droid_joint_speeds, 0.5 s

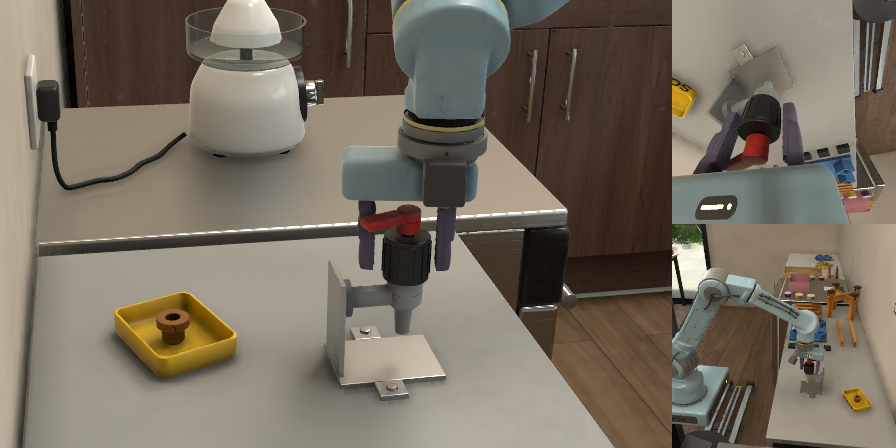R joints 15 26 21 96 -30 70 -88, 562 -1 103, 0 0 -100, -98 20 1, 50. Torso joints 417. Camera 820 789 495, -20 -89 -41, -98 20 3

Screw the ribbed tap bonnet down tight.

[0.33, 0.09, 0.38, -0.05, -0.23, 0.07, -1.79, 0.38, 0.000]
